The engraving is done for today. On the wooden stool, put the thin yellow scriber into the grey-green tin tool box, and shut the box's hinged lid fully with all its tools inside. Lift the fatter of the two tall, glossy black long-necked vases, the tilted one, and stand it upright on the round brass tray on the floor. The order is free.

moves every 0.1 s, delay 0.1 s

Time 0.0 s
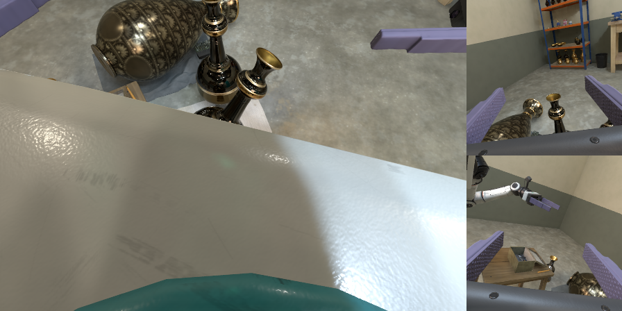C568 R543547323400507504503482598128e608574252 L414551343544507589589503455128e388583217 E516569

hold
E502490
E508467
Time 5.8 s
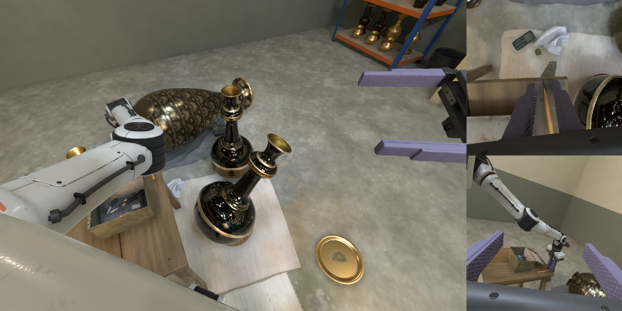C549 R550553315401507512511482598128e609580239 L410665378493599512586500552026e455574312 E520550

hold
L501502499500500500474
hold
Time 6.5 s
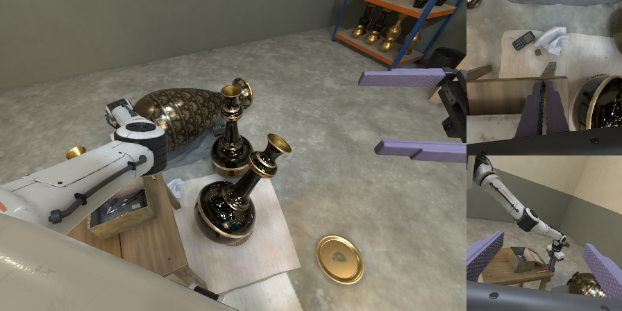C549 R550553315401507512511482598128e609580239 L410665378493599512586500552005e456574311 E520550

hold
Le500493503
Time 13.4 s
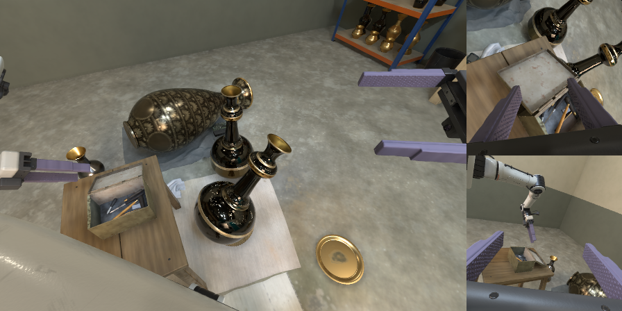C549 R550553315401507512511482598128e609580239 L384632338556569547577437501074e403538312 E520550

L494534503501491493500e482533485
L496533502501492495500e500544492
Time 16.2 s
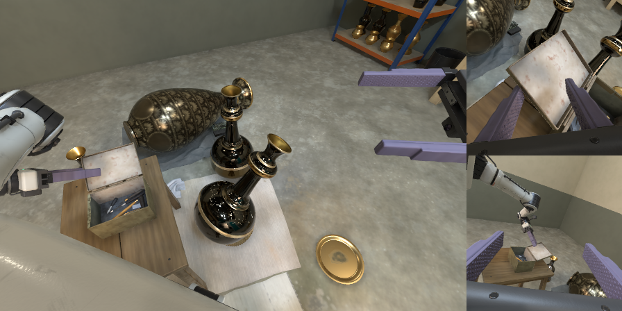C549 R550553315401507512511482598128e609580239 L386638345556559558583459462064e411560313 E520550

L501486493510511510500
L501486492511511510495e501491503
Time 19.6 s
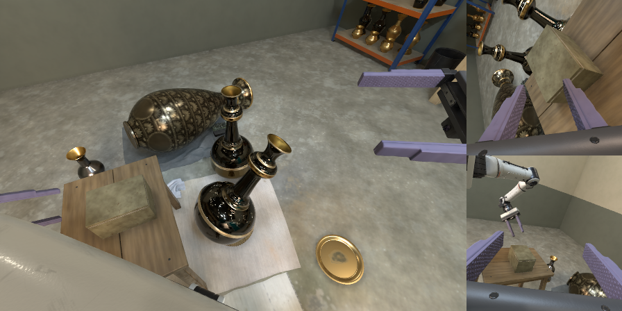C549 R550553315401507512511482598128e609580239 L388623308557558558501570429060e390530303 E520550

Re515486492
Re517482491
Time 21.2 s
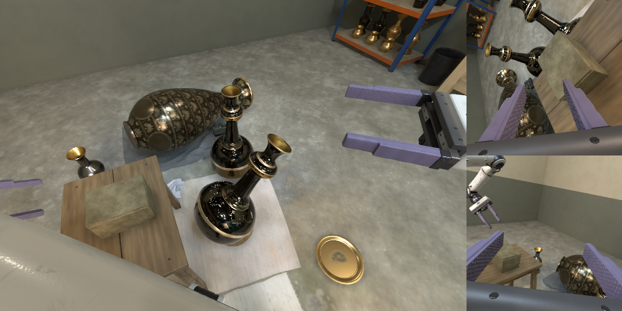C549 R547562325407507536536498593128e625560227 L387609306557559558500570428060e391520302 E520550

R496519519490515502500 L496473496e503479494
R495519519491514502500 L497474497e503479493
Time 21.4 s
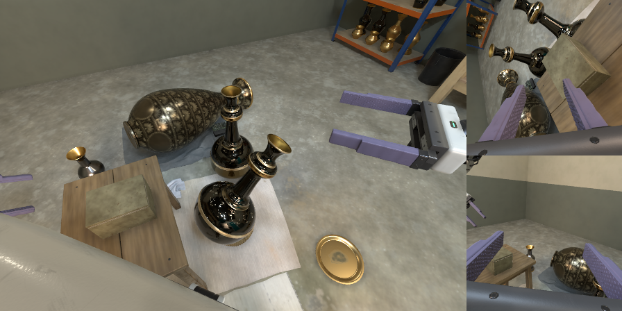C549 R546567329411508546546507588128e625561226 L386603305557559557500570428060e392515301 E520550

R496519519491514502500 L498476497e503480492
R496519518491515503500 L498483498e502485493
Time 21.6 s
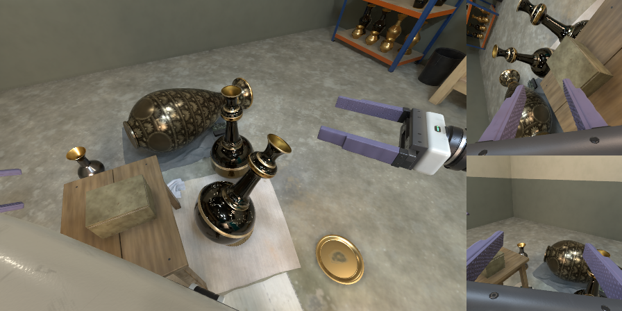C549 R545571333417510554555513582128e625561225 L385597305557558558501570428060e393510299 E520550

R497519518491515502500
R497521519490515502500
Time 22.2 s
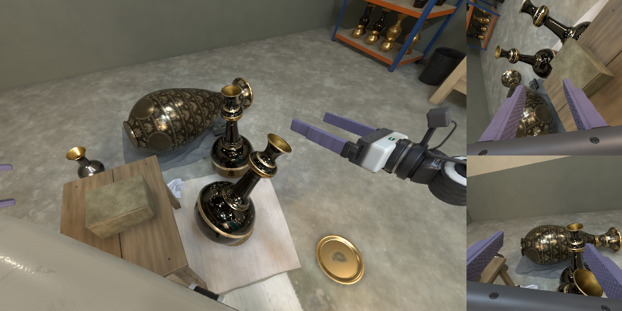C549 R542584345438520576577532555128e624557231 L385594304557558558501570429060e394506298 E520550

R498527519490514502500
R498529519490515502500
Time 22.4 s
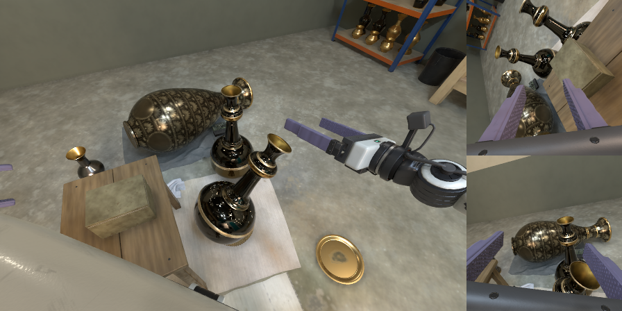C549 R542590349446524581582537544128e623553236 L385594304557558558501570429060e394506298 E520550

R498530518490515502500
R498533518490515502500
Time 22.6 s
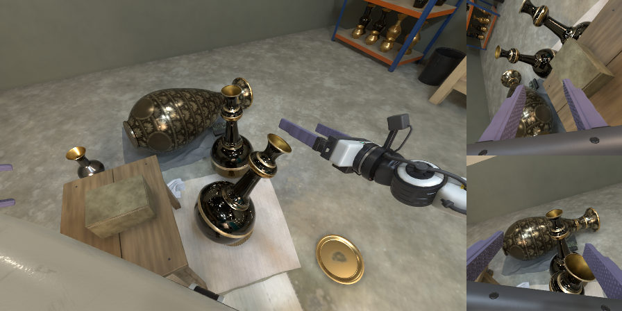C549 R541595353453528584585541534128e620550243 L385594304557558558501570429060e394506298 E520550

R498534520491515502500
R498537519491515502500
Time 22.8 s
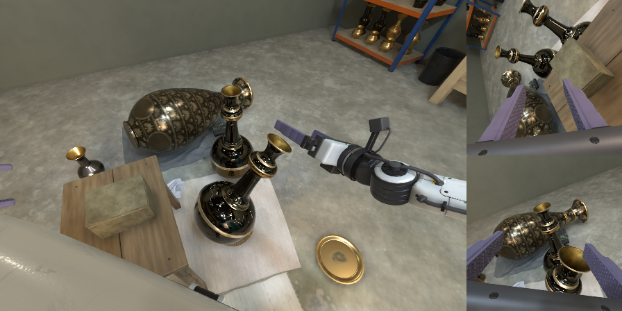C549 R541604358464535587587545518128e616549250 L385594304557558558501570429060e394506298 E520550

R498539519491514502500
R498535517492512502500
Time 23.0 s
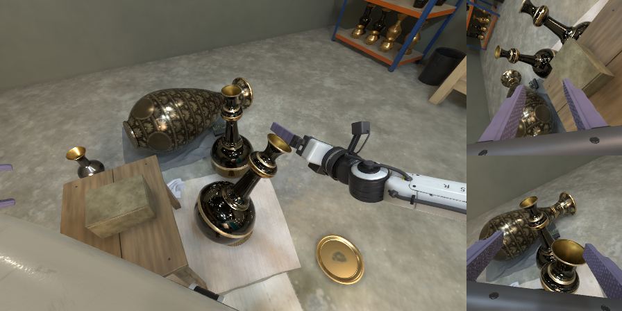C549 R540612362473540588588547505128e610552256 L385594304557558558501570429060e394506298 E520550

R498528512494509501500
R499517507496506501500
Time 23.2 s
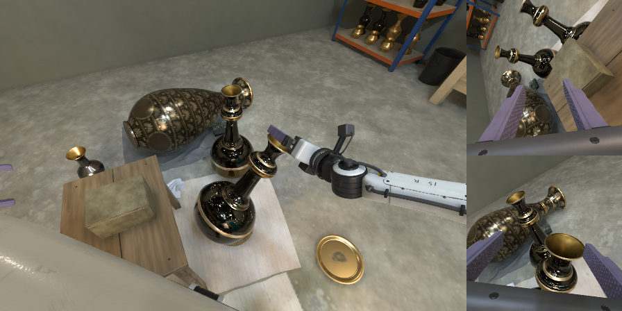C549 R540620366480545587587548495128e604554261 L385594304557558558501570429060e394506298 E520550

hold
R500501500
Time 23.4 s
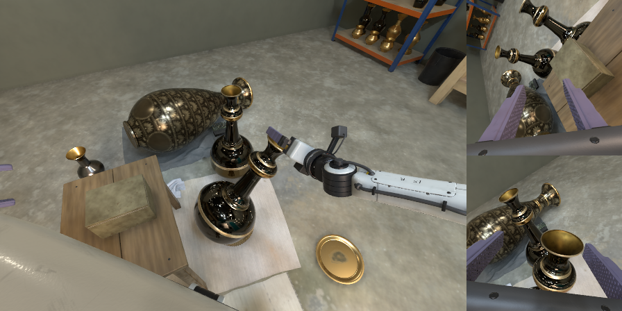C549 R540623367483547587587549491128e601556263 L385594304557558558501570429060e394506298 E520550

hold
hold
R500502500 L500502500
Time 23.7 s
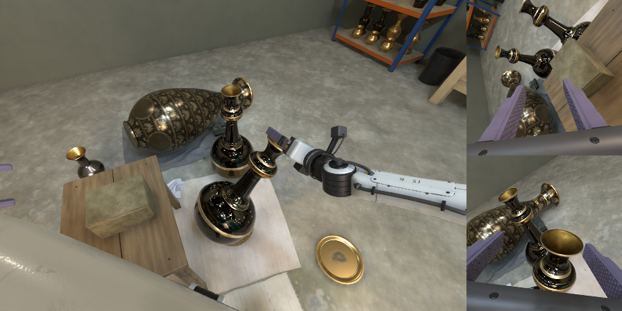C549 R540623367483547587587549491128e601556264 L385594304557558558501570429060e394506298 E520550

R500507500e500507500 L500507500e500506500
R499514500e500515500 L500514500e500514500
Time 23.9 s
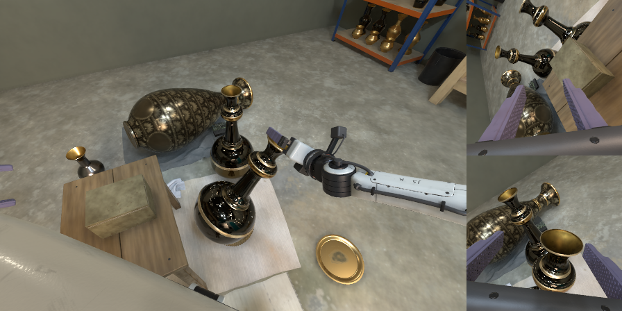C549 R540623367483547587587549491128e601556264 L385594304557558558501570429060e393506298 E520550

R500521500e500521500 L500521500e500520500
R500525500e499524500 L500525500e498523500
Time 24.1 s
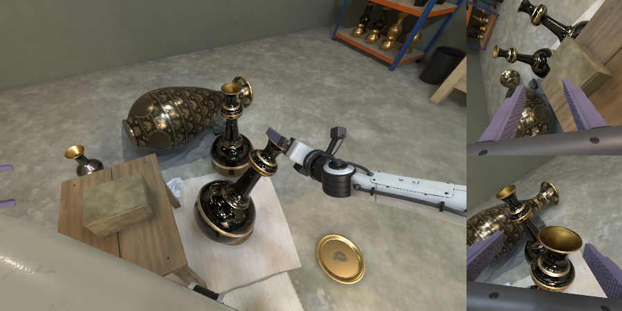C549 R540623367483547587587549491128e601556264 L385595304557558558501570429060e393505298 E520550

R500525500e499524500 L500525500e498522500
R499521500e500521500 L500521500e500520500
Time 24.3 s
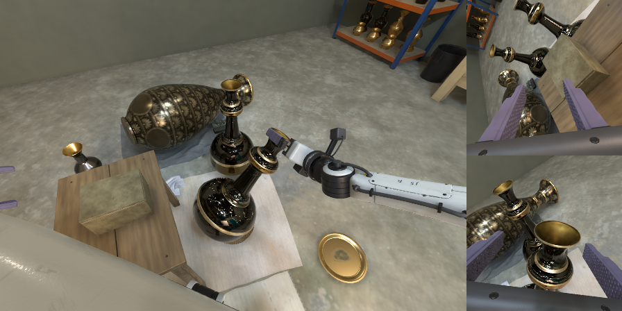C549 R540625367483547587587549491128e600556263 L385596304558558558501570429060e393506297 E520550

R500520500e500521500 L500520500e501520500
R500521500e500521500 L500521500e501521500
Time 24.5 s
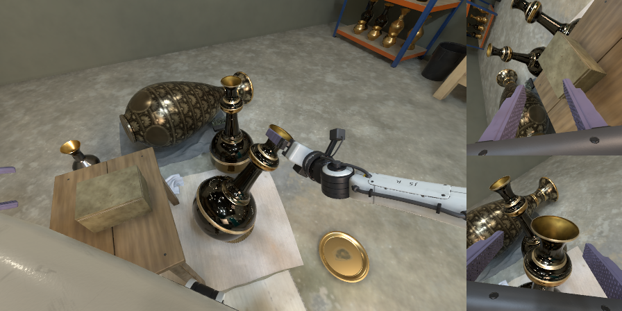C549 R540624367483547587587549491128e600557263 L385596304557558558501570429060e393506297 E520550

R500521500e500521500 L500521500e501521500
R500522500e500522500 L500521500e500522500
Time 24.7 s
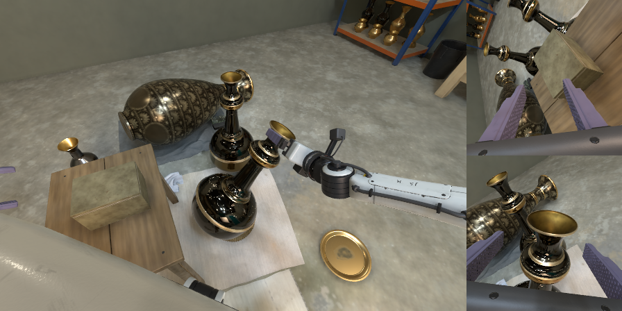C549 R540624367483547587587549491128e600556263 L385596304557558558501570429060e393506297 E520550

R500521500e500522500 L500521500e500521501
R500518500e501519500 L500518500e501519501
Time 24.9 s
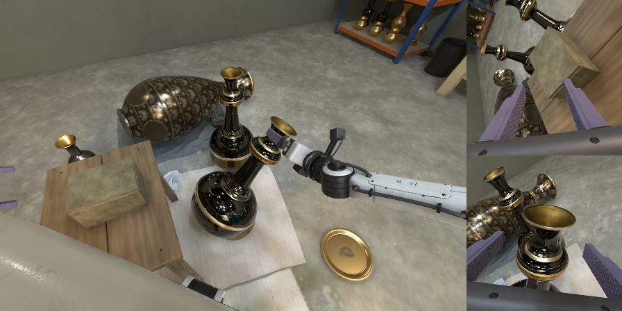C549 R540624367483547587587549491128e600558263 L385596304557558558501570429060e393507297 E520550

R500511500e502513500 L500511500e504515501
Re501505501 L500504500
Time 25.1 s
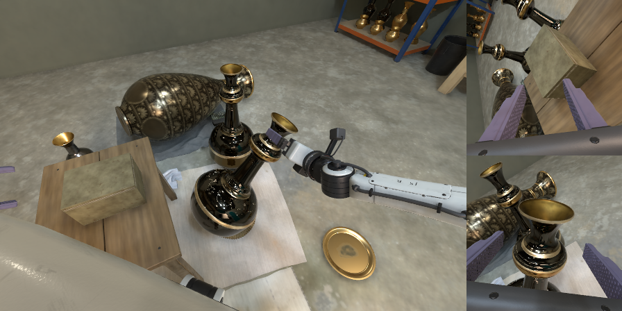C549 R540624367483547587587549491128e600557263 L385595304557558558501570429060e393506297 E520550

hold
hold
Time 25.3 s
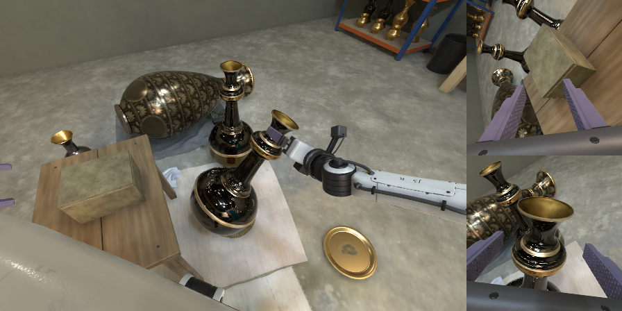C550 R540622367483547587587549491128e601556263 L385594304557558558501570429060e394506298 E520550

hold
hold
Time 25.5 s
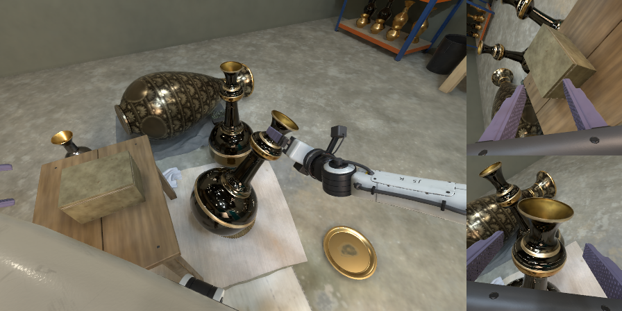C549 R540623367483547587587549491128e601556264 L385594304557558558501570429060e394506298 E520550

R498507512
R495514526
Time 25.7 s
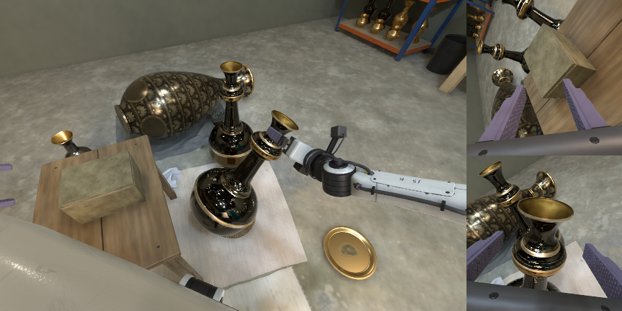C549 R540623368483547587587549491128e601556264 L385594304557558558501570429060e394506298 E520550

R492519537
R491520541
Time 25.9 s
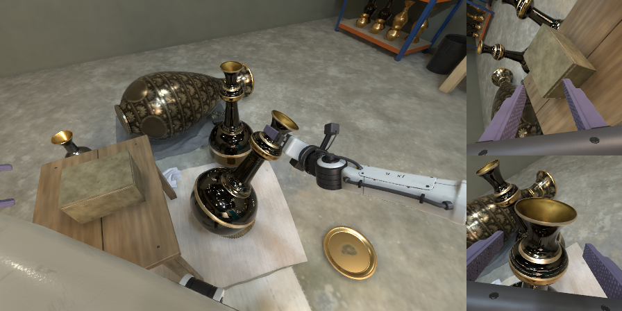C549 R538627374483547587587549491128e596559266 L385594304557558558501570429060e394506298 E520550

R492519538
R494516531500500499500
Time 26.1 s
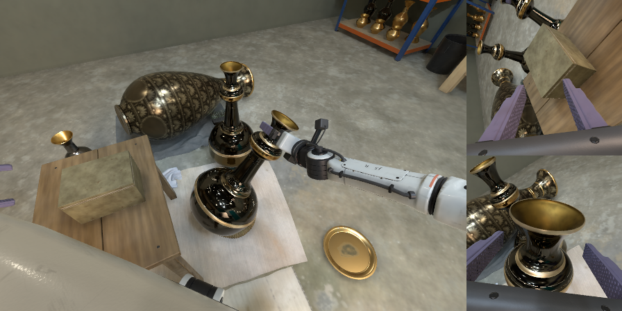C549 R536631384482547587587549491128e587562270 L385594304557558558501570429060e394506298 E520550

R496513524
R497510518
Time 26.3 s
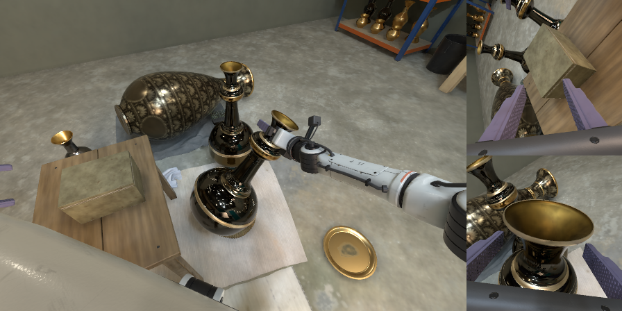C549 R535634390483547586587548491128e578565273 L385594304557558558501570429060e394506298 E520550

R498505510
hold
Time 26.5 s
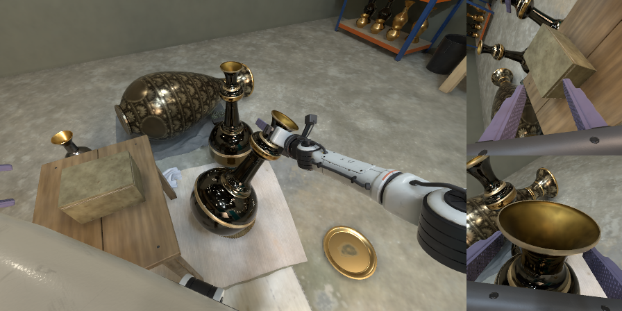C549 R534636393483547586587548491128e571568274 L385594304557558558501570429060e394506298 E520550

hold
R501501500500500500460
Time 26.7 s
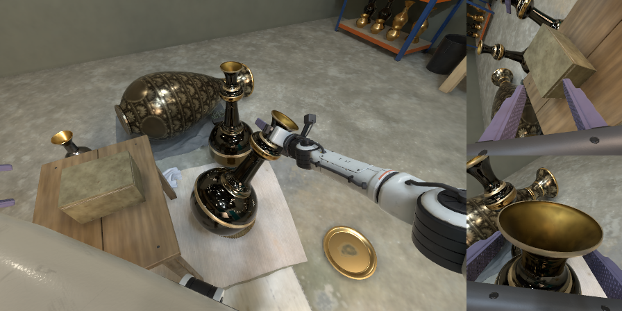C549 R534636394483547586587548491128e570568274 L385594304557558558501570429060e394506298 E520550

R501500500500500500460
R500500500500500500460
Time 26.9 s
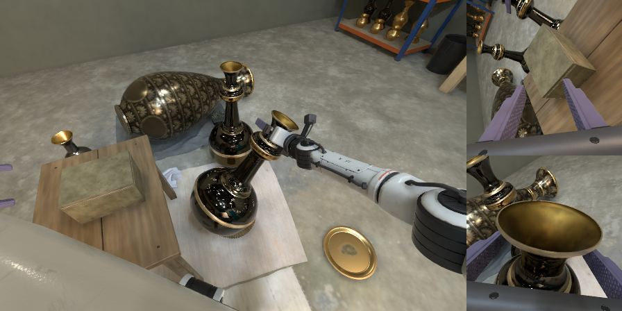C549 R534636394483547586587548491128e570568274 L385594304557558558501570429060e394506298 E520550

hold
hold
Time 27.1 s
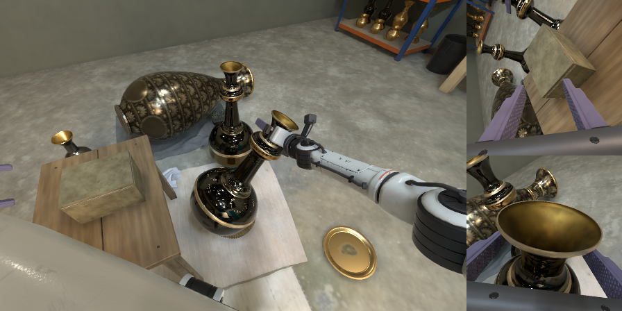C549 R534636394483547587587548491120e570568274 L385594304557558558501570429060e394506298 E520550

R500500500500500500460
R500500500500500500460
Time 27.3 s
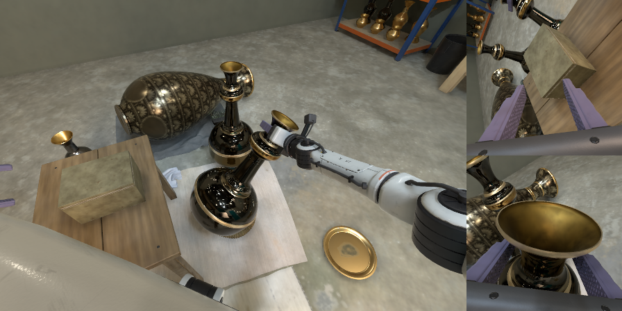C549 R534636394483547587587548491079e570568274 L385594304557558558501570429060e394506298 E520550

R500500500500500500460
R500500500500501500490
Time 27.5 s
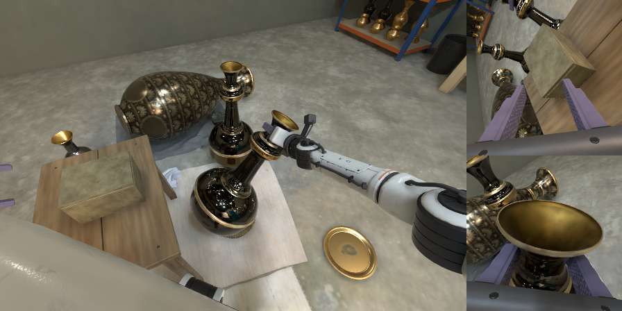C549 R534637393483547586587548491065e570568274 L385594304557558558501570429060e394506298 E520550

R501499500500501500490
R500498500500500500490
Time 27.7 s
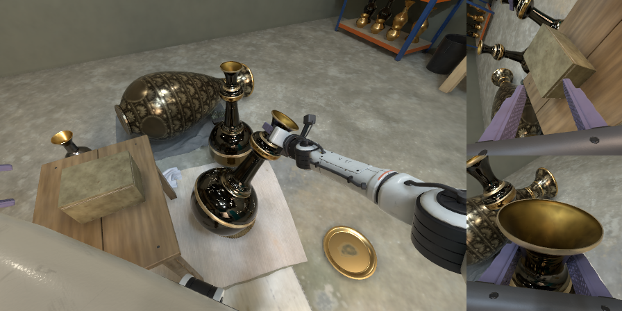C549 R534637393483547586587548491063e570568274 L385594304557558558501570429060e394506298 E520550

R496494498501499498500
R490489495503500496500
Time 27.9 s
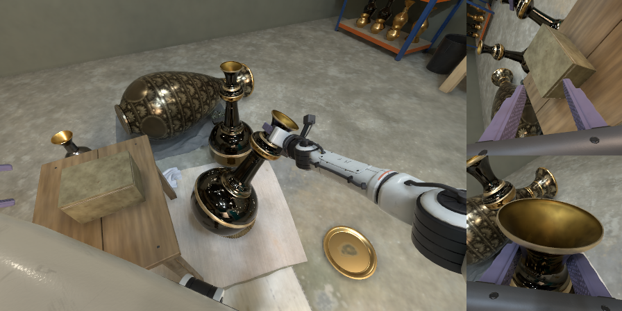C550 R533637393483547586587548491063e570568274 L385594304557558558501570429060e393506297 E520550

R485485493504500494500
R483482492504499492500
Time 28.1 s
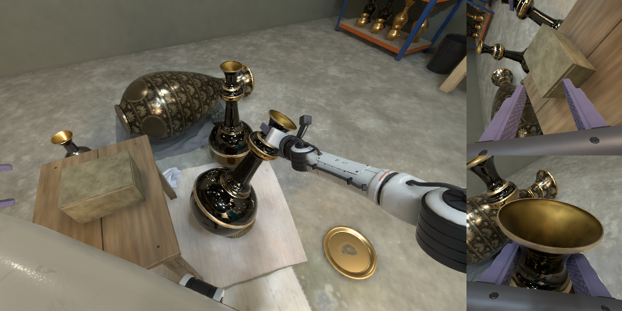C550 R531635392485546587588546491063e571567274 L385594304557558558501570429060e393506297 E520550

R481479491504499492500
R479478490504499492500
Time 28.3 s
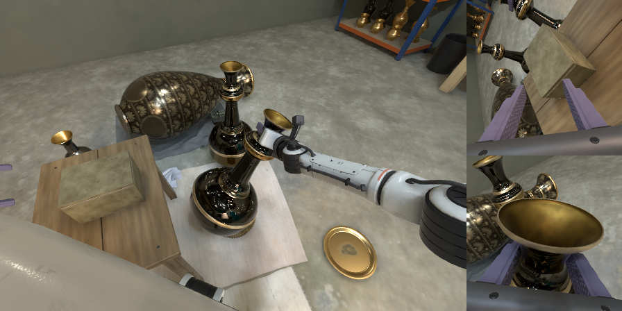C550 R526632389488544589591540492063e571566274 L385594304557558557501570429060e393506297 E520550

R477476490505499491500
R474474489506499491500
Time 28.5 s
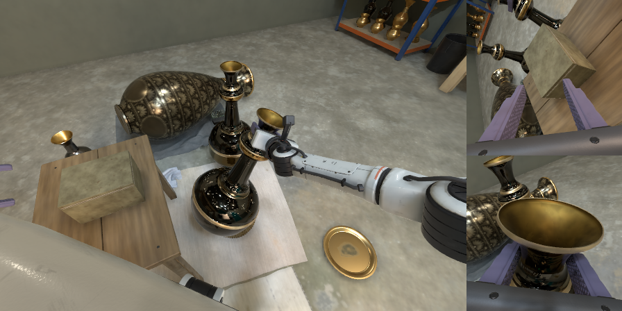C550 R521629386491543590594534493063e571564275 L385594304557558557501570429060e394506297 E520550

R471471487507499490500
R469469486507498489500e485488508
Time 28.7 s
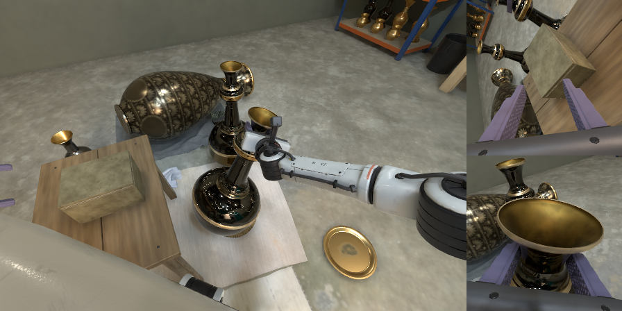C550 R516625383495540592596526494063e569562276 L385594304557558557501570428060e394506297 E520550

R470468488506498490500e484486508
R474468490506500492500e484488506
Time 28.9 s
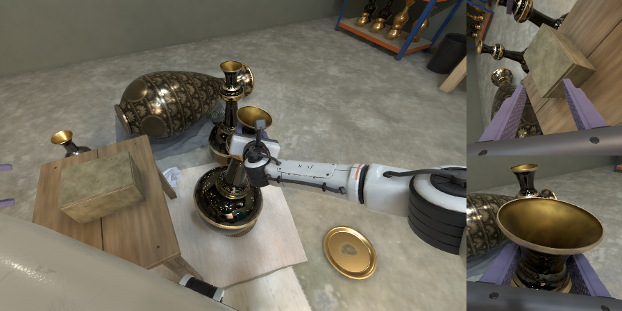C550 R509621379497536593598517496063e565561277 L385594304557558557501570428060e394506297 E520550

R478471492505500494500e485492505
R478473492504499498500e489492504
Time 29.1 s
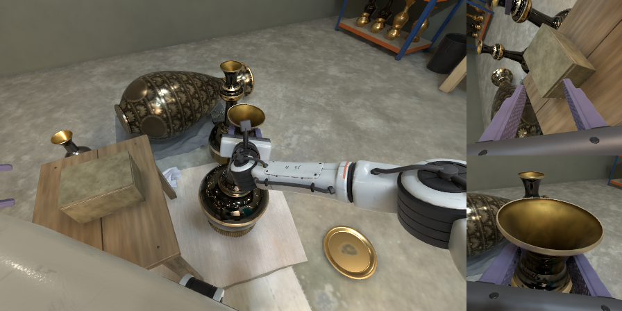C550 R504617377501532595600508496064e561559278 L385594304557558557501570428060e394506297 E520550

R480470492503499500500e494488504
R480464492503498499500e495485505
